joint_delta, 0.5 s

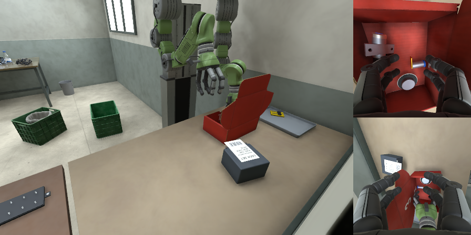R joints 0 -30 67 96 119 148 -57, 463 -201 250, 34 -1 -94, -94 5 -34, 50, tips 19 -33 146, 18 33 146, -18 33 146, -18 -33 146. L joints -32 -5 28 83 134 115 -8, 470 -7 59, 25 1 -97, 97 -2 24, 56, tips 19 36 146, 18 -36 146, -18 -36 147, -18 35 147. Torso joints 828. Base. Camera 940 -636 488, -75 44 -50, 50 87 1

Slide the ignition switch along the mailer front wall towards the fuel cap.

R500501500499500500500501t500500500i500500500m500500500r500500500 L505468587485453626217501t500500500i500500500m500500500r500500500 B500500500
